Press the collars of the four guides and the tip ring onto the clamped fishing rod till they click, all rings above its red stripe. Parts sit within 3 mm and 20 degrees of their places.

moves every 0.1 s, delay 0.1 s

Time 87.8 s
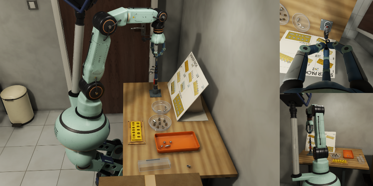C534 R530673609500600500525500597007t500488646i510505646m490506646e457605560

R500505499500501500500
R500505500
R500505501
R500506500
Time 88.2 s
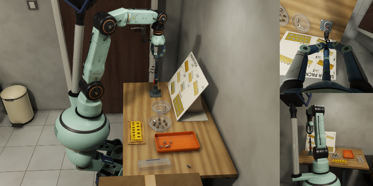C534 R530675609500600500526500597007t500488646i510506646m490506646e457605560

R500506500
R500505500
R500505500
R500505500
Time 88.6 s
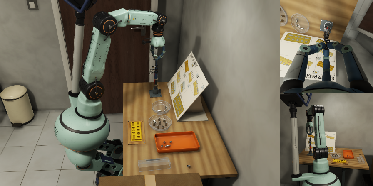C534 R530678609500600500526500597007t500488646i510505646m490506646e457605560

R500505500
hold
R500501500
hold
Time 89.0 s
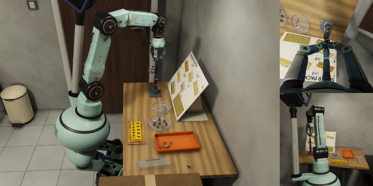C534 R530679609500600500526500597007t500488646i510505646m490506646e458605560

hold
R501501500t500514492i484490489m517490489
Rt500519489i477486484m523486483
R501502501t500519488i477486483m523486482
R500504501t500519488
R500505500m523487483
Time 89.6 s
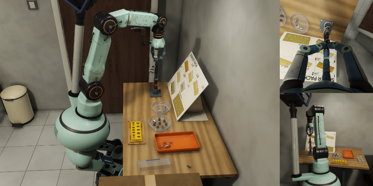C534 R531680609500600500526500597006t500489645i510505646m491505645e458605561

R500506500
R500505500
R500505500
R500505500
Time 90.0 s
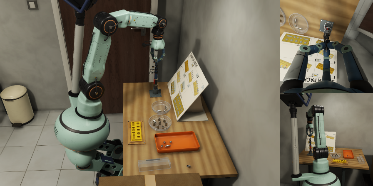C534 R530682609500600500526500597006t500489645i510505646m492506645e458605561

R500505500
R500505500
R500505500
R500505500
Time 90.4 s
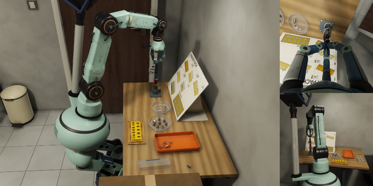C534 R530685609500600500526500597006t500489645i510505646m492506645e458605561

R501505500i476487483m522486484
R501505500
R501506500
R501507500
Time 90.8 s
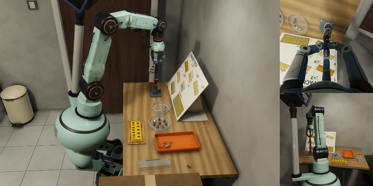C534 R530685609500600500526500597005t500489645i510505645m492505645e459605561

R501508500
R501509500
R501500500
Rt500518489i476486482m523486482
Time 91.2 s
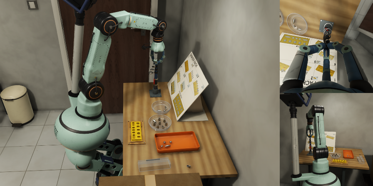C534 R530686609500600500526500597005t500489645i509506645m491505645e459605561

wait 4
R501500500
R501498500
hold
R500498500
hold
hold
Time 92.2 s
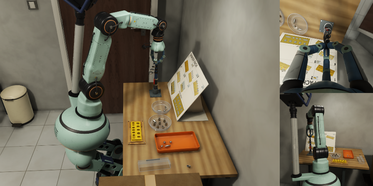C534 R530685609500600500526500597006t500488646i510505646m491505645e459605561

R501499500t500510495i487493492m512493492
R501500500t500501500i499500500m501500500
Rt500498500i502501500m498501500
R500497500t500496500i503502500m496502500
R500487500t500496499i503502499
R500475500
R500465498t500499500i502502500m497502500
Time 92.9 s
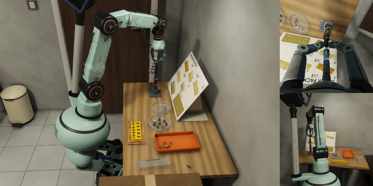C534 R531681609500600500526500597015t500484645i514507646m488507645e458605561

R500461494500502500500t500498501i502502501m497502501
R501469483500504500500m497502501
R502484471500505500500t500498501i502501501m497501501
R504498460500507500500
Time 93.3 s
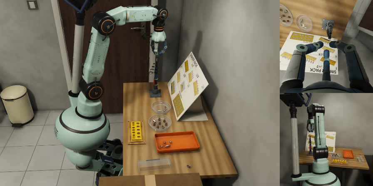C534 R531668605500600500529500596019t500482646i515509646m485509646e456604559

R504509453500508500500
R505517452499508500500
R505521451499508500500
R506521452499509500500
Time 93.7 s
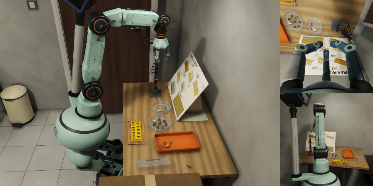C534 R533672583500600501541499591022t500481646i517509647m483509646e450603555

R507521452499509500500
R508520453499509500500
R509520452499510499500
R510520452499510499500
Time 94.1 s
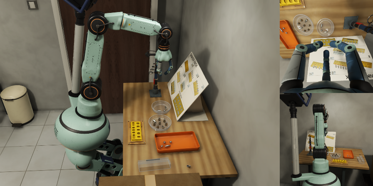C534 R536680562500600501553499585022t500481646i517509647m483509646e450603555

R510520452499510500500
R511520452499510500500
R512519452499510500500
R512519452499510500500
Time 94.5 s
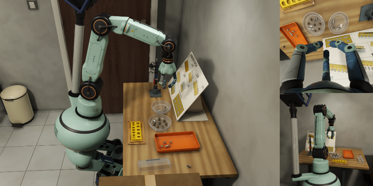C534 R541689541500600501565499576022t500481646i517509647m483509646e455604554

R513519452499510500500
R512519452499510500500
R513519451499510500500
R513519452499510499500
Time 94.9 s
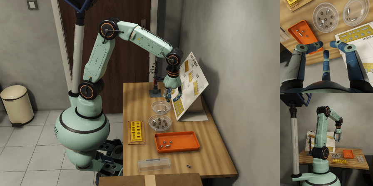C534 R546697519500600501576500565022t500481646i517509647m483509646e466607549

R513519452499510499500
R513519452499510500500
R513519451499510500500
R513519451499509500500
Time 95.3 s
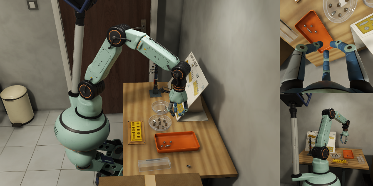C534 R551705498500600501585500553022t500481646i517509647m483509646e478613540

R513519451499509499500
R514519451499509499500
R514518452499509500500
R513519453499509500500
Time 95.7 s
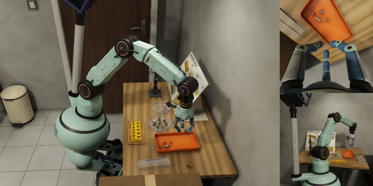C534 R557713477500600501591500541022t500481646i517509647m483509646e488622527

R512519453499508499500
R512518454499507499500
R512516458499506500500
R509513467499505500500
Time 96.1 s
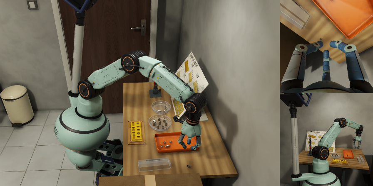C534 R562721457500600500596500530022t500481646i517509647m483509646e496635513

R507509478500504499500
R503504489
hold
hold
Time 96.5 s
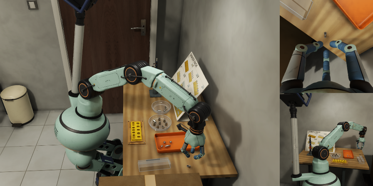C534 R564724448500600501597500525022t500481646i517509647m483509646e499645505

hold
R501500500
R501502500
R499510499
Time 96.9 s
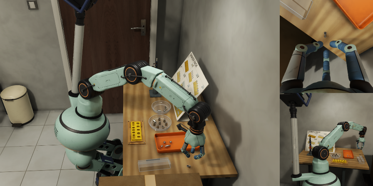C534 R564724448501600500597499525022t500481646i517509647m483509646e499645505

R498521498
R499532497500499500500
R500537498
R500533499499499500500
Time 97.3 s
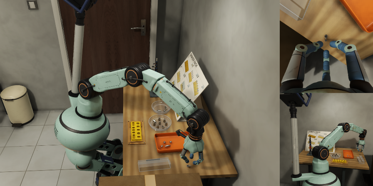C534 R564733448500600500597500526022t500481646i517509647m483509646e501647504

R500523500
R500512500500500500500
hold
hold
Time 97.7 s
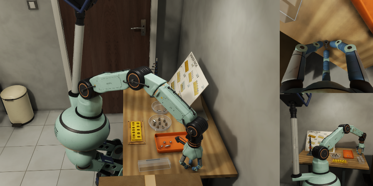C534 R564744447500600500596500527022t500481646i517509647m483509646e502651503

hold
R500501501t500505500i496498500m504498500
R500503500
R500502500t500505500i495498500m504498500
Rt500505500i495498500m504498500
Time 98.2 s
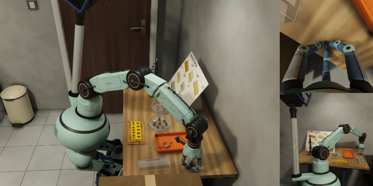C534 R564744447500600500596500527015t500485646i514508647m486508647e502651503

Rt500505500i496497500m504498500
Rt500505500i496497500m504497500
Rt500505500i495497500m505497500
R500500500t500502499i497498498m503499498
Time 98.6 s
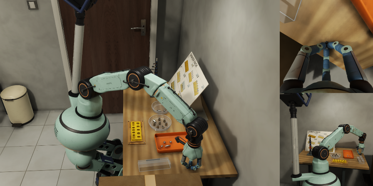C534 R564744448500600500596500527007t500490647i510506647m489506647e502651503

R499493500t500505496i492496495m507496495
R499485500t500508494i488493492m511494492
R500478500t500509495i488493492m512493493
R500477500
